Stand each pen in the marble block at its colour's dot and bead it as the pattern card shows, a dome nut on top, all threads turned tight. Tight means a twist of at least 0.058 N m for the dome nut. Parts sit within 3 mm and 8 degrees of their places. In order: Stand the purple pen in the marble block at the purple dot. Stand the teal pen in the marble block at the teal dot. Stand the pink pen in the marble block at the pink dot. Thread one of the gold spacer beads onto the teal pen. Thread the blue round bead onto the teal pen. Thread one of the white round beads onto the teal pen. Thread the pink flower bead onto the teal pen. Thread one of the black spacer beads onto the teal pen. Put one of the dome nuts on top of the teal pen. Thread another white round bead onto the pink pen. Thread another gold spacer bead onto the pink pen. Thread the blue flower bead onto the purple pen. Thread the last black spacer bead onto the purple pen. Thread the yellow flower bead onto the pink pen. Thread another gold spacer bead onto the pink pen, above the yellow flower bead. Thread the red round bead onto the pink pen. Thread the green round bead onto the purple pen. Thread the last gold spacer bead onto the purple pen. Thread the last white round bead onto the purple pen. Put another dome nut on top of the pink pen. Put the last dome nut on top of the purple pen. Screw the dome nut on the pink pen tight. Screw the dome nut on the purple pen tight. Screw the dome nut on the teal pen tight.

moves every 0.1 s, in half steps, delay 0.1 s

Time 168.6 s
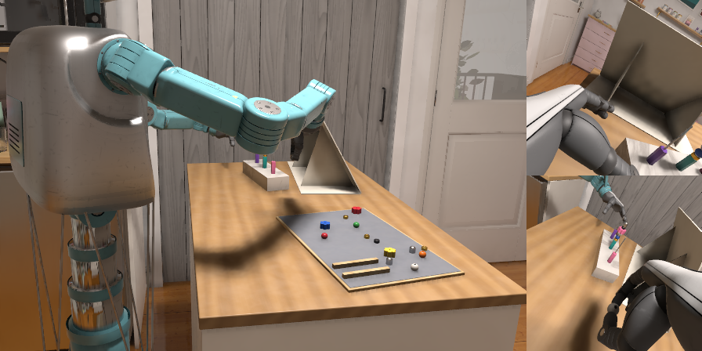C516 R522578586482598499502501600004t518533606i518559608m507545565e502542501 L487591690548537420418488445096t515512623i521394624m504394625e397559662

R484476605501524499500
R484480605501524499500
R485486607501524499500
R485498610501522499500
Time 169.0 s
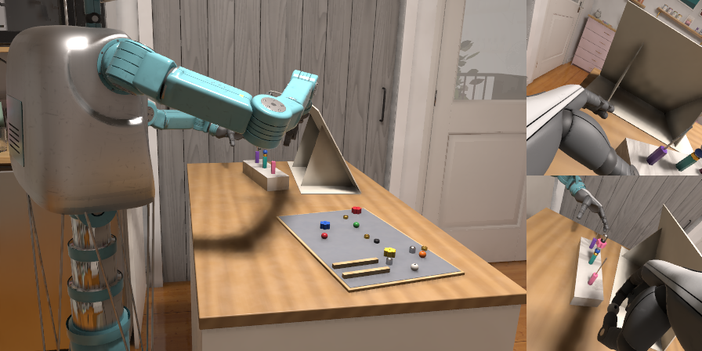C516 R519574609482598502519501598004t518533606i518559608m507545565e504542520 L487591690548537420418488445096t515512623i521394624m504394625e397559662

R484512605501520499500
R488518586501516499500
R492518563501514499500
R495512534
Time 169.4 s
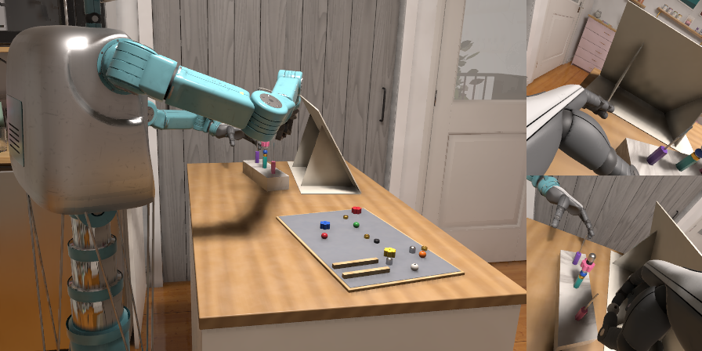C516 R516576629483598505532501595004t518533606i518559608m507545565e501542536 L487591690548537420418488445096t515512623i521394624m504394625e397559662

hold
hold
hold
hold
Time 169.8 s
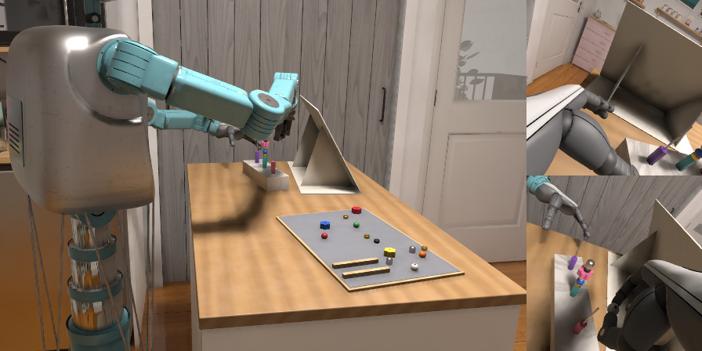C516 R515577632484598506534500594004t518533606i518559608m507545565e500542537 L487591690548537420418488445096t515512623i521394624m504394625e397559662

hold
R493502504
R486504505
R481504506e500498500
R483504505
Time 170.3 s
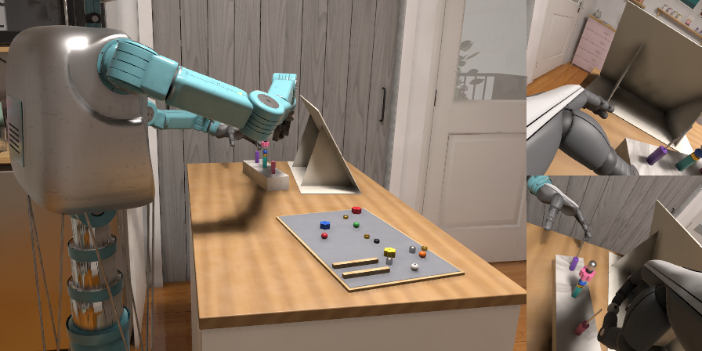C516 R513578633484598506534500594004t518533606i518559608m507545565e500542537 L487591690548537420418488445096t515512623i521394624m504394625e398559662

R491504502501500501500
R497506500
R500506500
R500506500
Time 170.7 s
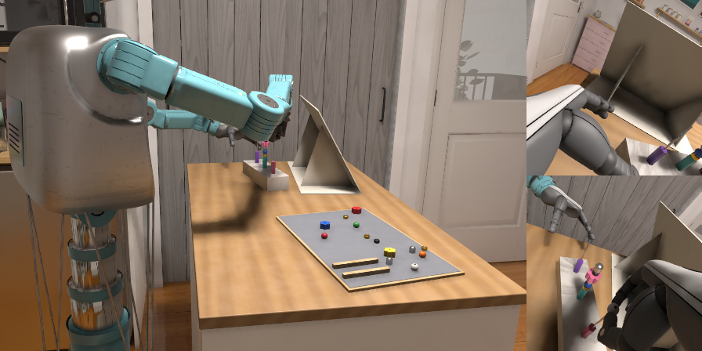C516 R512578633483598506534500594004t518533606i518559608m507545565e500543537 L487591690548537420418488445096t515512623i521394624m504394625e398559662

R500508500
R500508500
hold
hold
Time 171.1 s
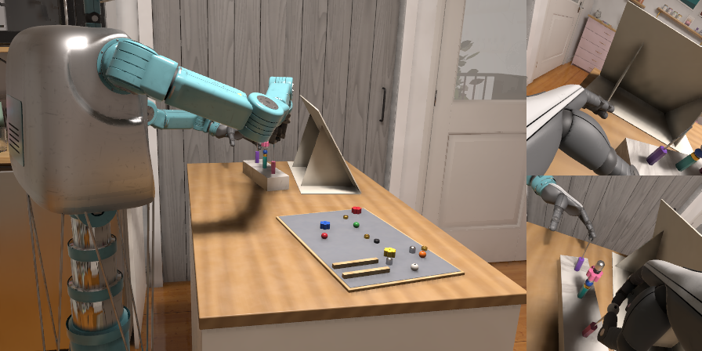C516 R511580633483598506534500594004t518533606i518559608m507545565e500544537 L487591690548537420418488445096t515512623i521394624m504394625e398559662

hold
R500518500
R500538500i501495497m500500499
R500550500
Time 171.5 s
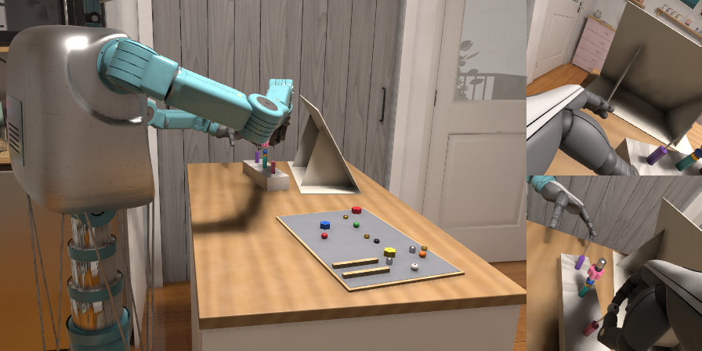C516 R511584633483598506534500594004t518533606i518559608m507545565e499545537 L487591690548537420418488445096t515512623i521394624m504394625e398559662

R499548501
R499544501
R500540500
R501526499
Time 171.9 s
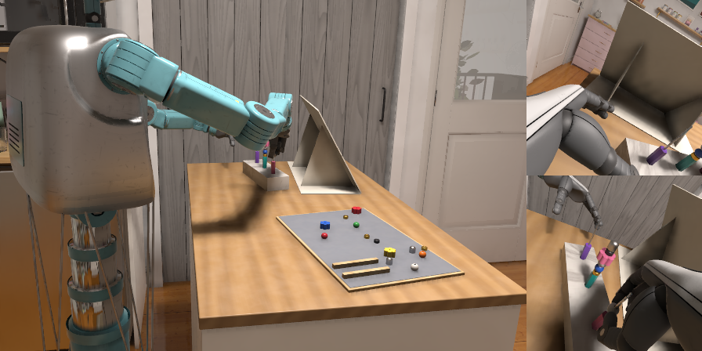C516 R511593634483598506534500594004t518533606i518559608m507545564e497549537 L487591690548537420418488445096t515512623i521394624m504394625e398559662

hold
hold
hold
Rt500501500i500498499
Rt499500500i500499500
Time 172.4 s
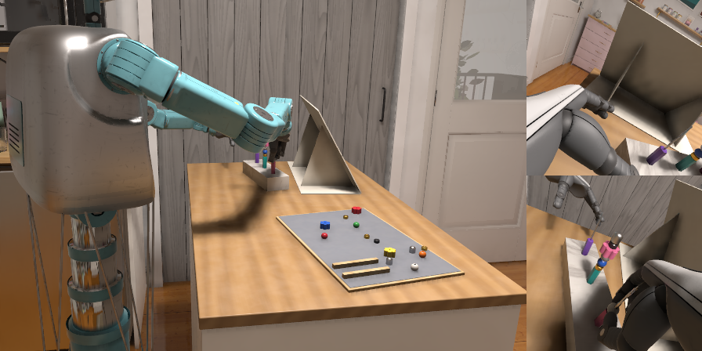C516 R511595633483598506534500594004t518533606i518559608m507545564e496550537 L487591690548537420418488445096t515512623i521394624m504394625e398559662

Rt500499500i500501500
Rt500498500i500501500
Rt500497501i500502500
Rt500496501i500503499
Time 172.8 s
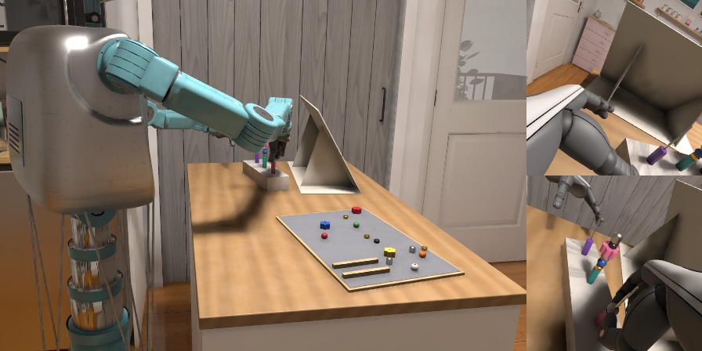C516 R511595633483598506534500594006t518531607i518560608m507545564e497550537 L487591690548537420418488445096t515512623i521394624m504394625e398559662

Rt499495500i499506499m500499504
Rt500498499i499505500m500500506
Rm500500506
Rm500500506
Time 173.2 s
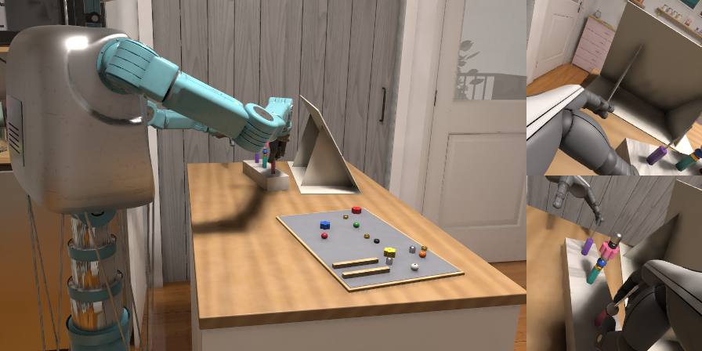C516 R511595633483598506534500594013t517527607i517566607m507544569e497550537 L487591690548537420418488445096t515512623i521394624m504394625e398559662

R500484500
R499458501
R500438500m499500501
R500430500
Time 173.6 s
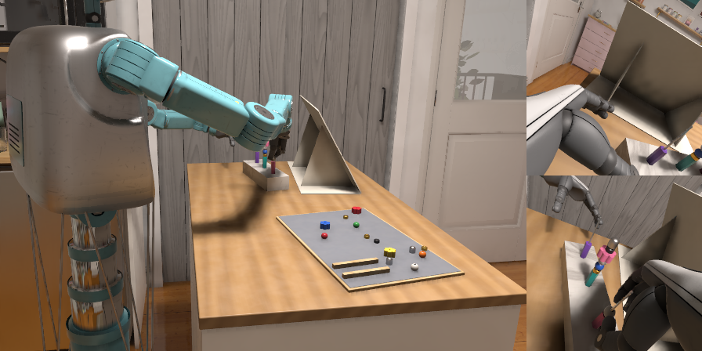C516 R511589634483598506534500594013t518527606i517566608m507544573e498547537 L487591690548537420418488445096t515512623i521394624m504394625e398559662

R500426500m500500501
R500426500
R501422499e515458505
R503414497
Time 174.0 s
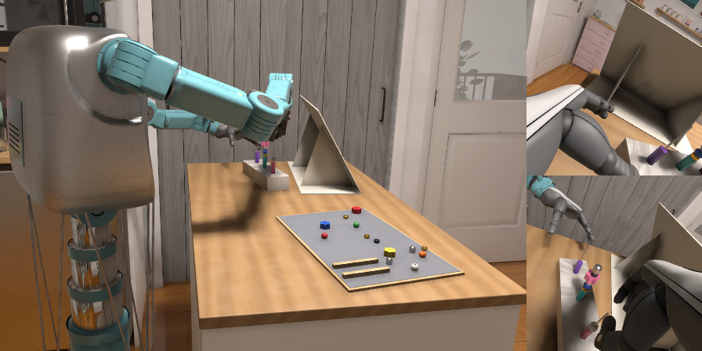C516 R511573633483598506534500594013t518527606i517567608m506544574e501540538 L487591690548537420418488445096t515512623i521394624m504394625e398559662

R505406493499502501500
R508398488500504500500
R511392482500504500500
R514392477500504500500
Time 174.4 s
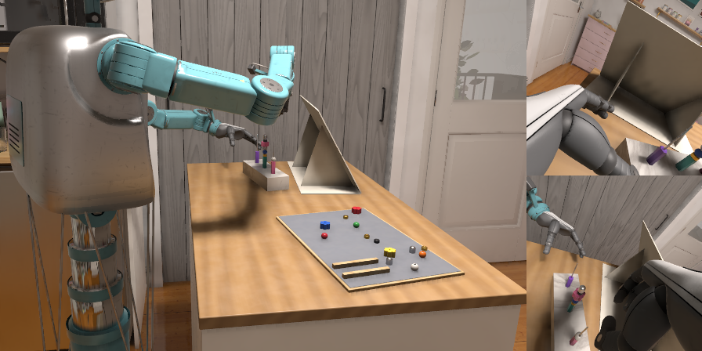C516 R513552632483598507536500593013t518527606i517567608m507544574e504529538 L487591690548537420418488445096t515512623i521394624m504394625e398559662

R525410462500504500500
R541438437499504501500
R552466417499504501500
R558486409500506500500e514494426
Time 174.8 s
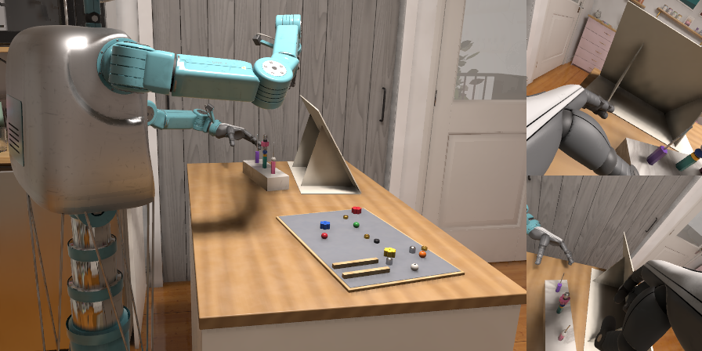C516 R520536621483598507539500592013t518527606i517567608m507544574e507523531 L487591690548537420418488445096t515512623i521394624m504394625e398559662

R560498407
R560500407500504500500
R560500407499504501500
R561502406497504500500
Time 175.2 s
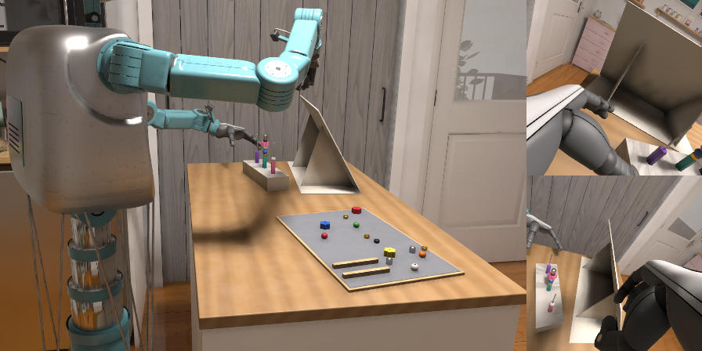C516 R532535601484598508542500591013t518527606i517567608m507544574e508523516 L487591690548537420418488445096t515512623i521394624m504394625e398559662

R561500406499506499500
R558500406500506500500
R558500406
R561500406500504500500
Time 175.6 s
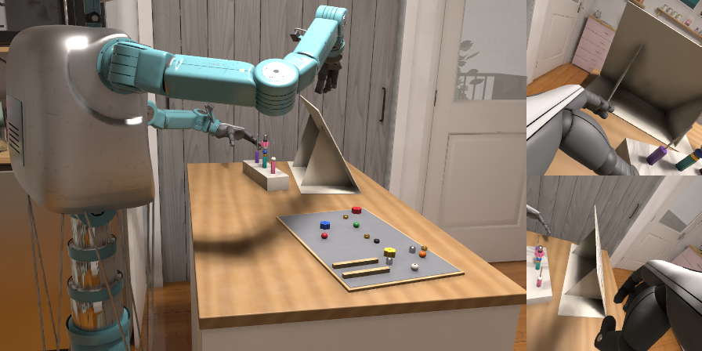C516 R545535581484598508545500589013t518527606i517567608m507544574e507523504 L487591690548537420418488445096t515512623i521394624m504394625e398559662

R559510410499506501500
R556524413
R544550429499504499500e491508463
R527582458
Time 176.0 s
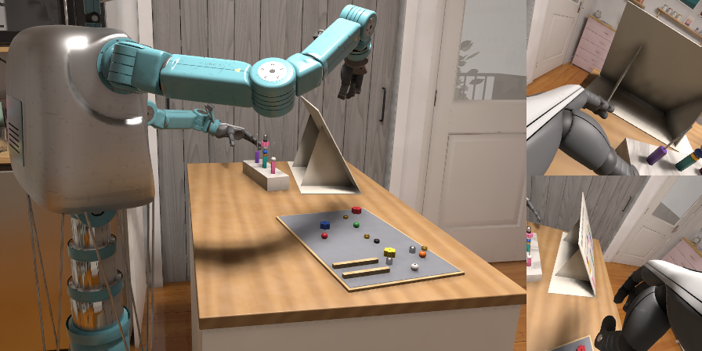C516 R558538563484598509548500588013t518527606i517567608m507544574e506523496 L487591690548537420418488445096t515512623i521394624m504394625e398559662

R513602478
R508610491
R505610493
R505610493500502500500
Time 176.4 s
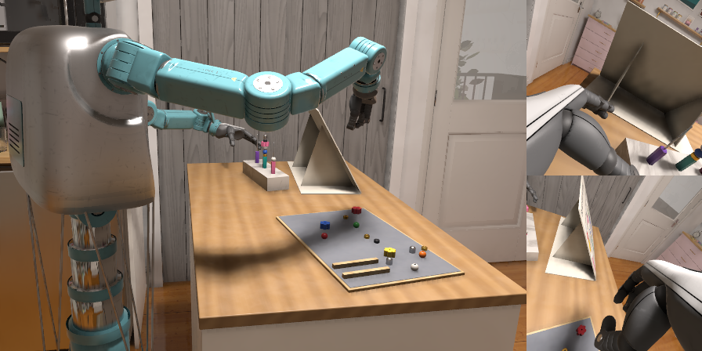C516 R561560558484598508549500587013t518527606i517567608m507544574e503532491 L487591690548537420418488445096t515512623i521394624m504394625e398559662

R503610492
R505612493
R505612493
R505610493e491534514
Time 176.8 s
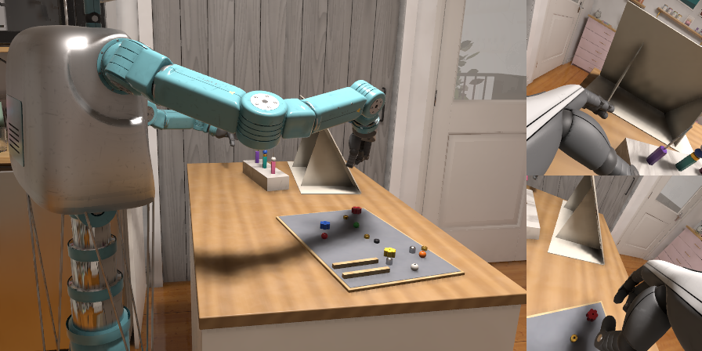C516 R562584557484598509549500587013t518527606i517567608m507544574e500541492 L487591690548537420418488445096t515512623i521394624m504394625e398559662

R505602493e492530515
R503588495500502500500e493530519
R502562496
R501526499
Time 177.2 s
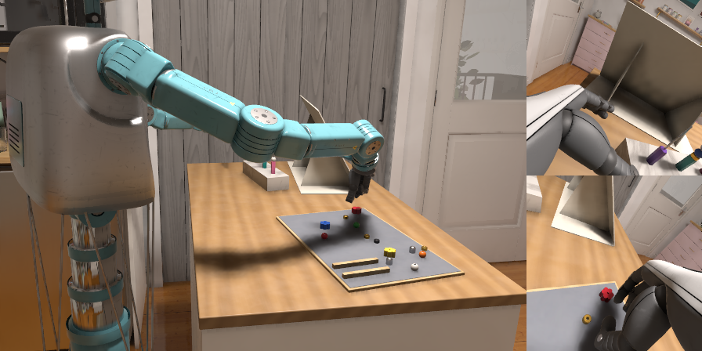C516 R563604555484598509550501587013t518527606i517567608m507544574e499547496 L487591690548537420418488445096t515512623i521394624m504394625e397559662

hold
hold
hold
R485512508499500499500
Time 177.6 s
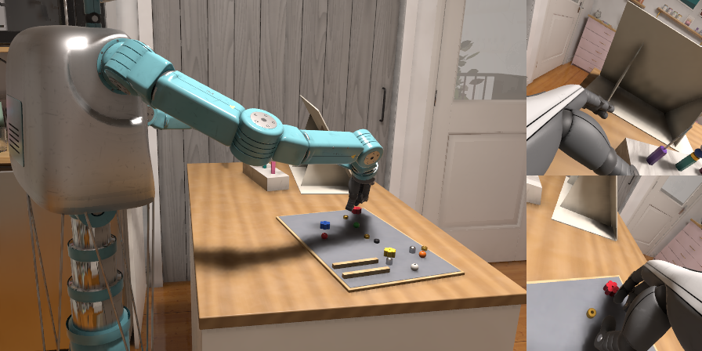C516 R563606555484598509550500586013t518527606i517567608m507544574e499547496 L487591690548537420418488445096t515512623i521394624m504394625e397559662

R472522514
R477528513
R488526505
R497524503
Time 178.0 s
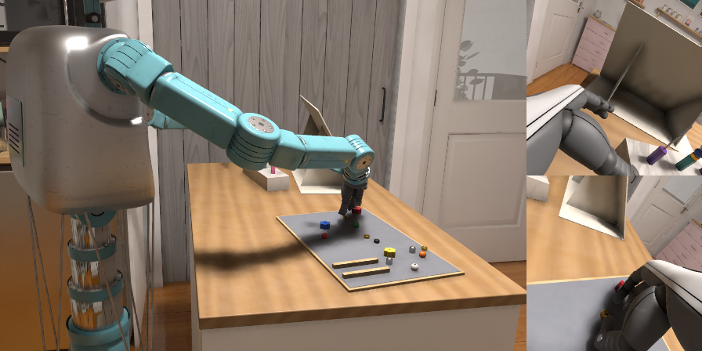C516 R559611557485598508550501586013t518527606i517567608m507544574e497550494 L487591690548537420418488445096t515512623i521394624m504394625e397559662

R499520501
R500512500
hold
hold
